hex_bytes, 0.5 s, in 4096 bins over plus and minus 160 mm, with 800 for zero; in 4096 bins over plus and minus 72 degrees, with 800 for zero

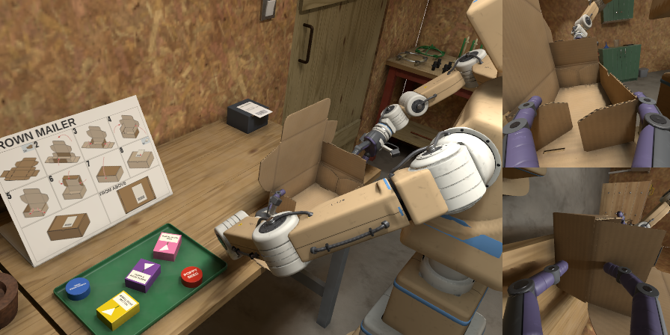R 356 716 1152, -63 47 -62, -29 -88 -38, 49, tips 0 -34 146, 0 32 146. L 190 729 964, 71 6 70, 69 8 -72, 126, tips 0 72 146, 0 -72 147. Base. Camera 1603, 4 54 84, 100 -8 0

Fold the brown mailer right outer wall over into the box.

74D84A988BA977876F95B80080080080081C80C7F07F8807800800800199800800800800800800800800800
